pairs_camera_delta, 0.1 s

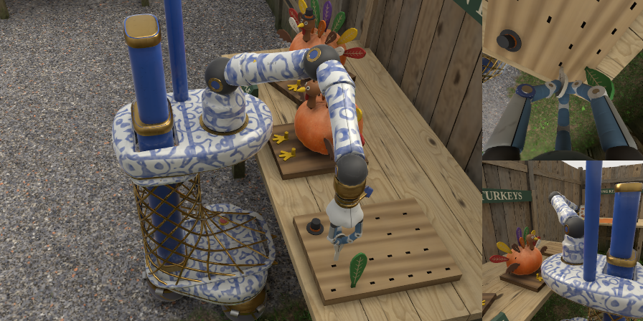R 262 205 1361, 3 73 68, 21 66 -72, 1, tips 0 -10 145, 5 6 143, -6 6 143. Base. Camera 1230, 0 -73 -68

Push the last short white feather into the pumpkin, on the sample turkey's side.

position x=+2 y=-10 z=-2 rotation rx=+0.0 ry=-0.7 rz=+0.0 grip=+17 thumb thumb_x=+0 thumb_y=+23 thumb_z=-15 index index_x=-21 index_y=-15 index_z=-19 middle middle_x=+22 middle_y=-15 middle_z=-19
